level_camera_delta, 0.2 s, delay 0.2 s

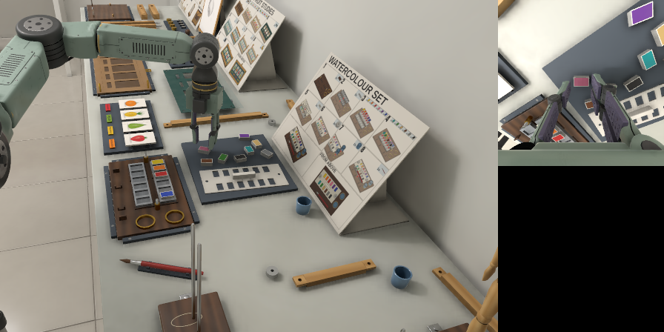R -78 612 980, 0 100 0, 97 0 -24, 36. Base. Camera 667, 4 58 81, 100 -7 0

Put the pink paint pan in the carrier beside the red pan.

R500520500500500500500 B500500500
